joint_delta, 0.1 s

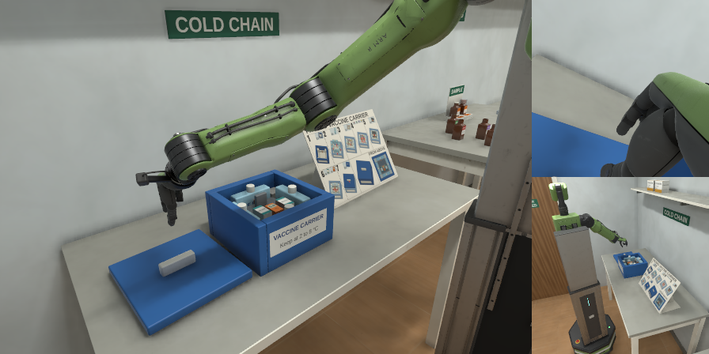R joints 8 47 67 -85 103, 367 -658 186, 2 -19 -98, -38 -91 17, 23, tips 15 20 124, 15 73 126, 7 44 74, -10 40 66. Torso joints 899. Base. Camera 723 -47 548, -70 -60 -39, -64 76 -4

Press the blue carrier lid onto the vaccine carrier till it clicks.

R500500500500500499t500500500i500500500m500500500r500500500 B500500499
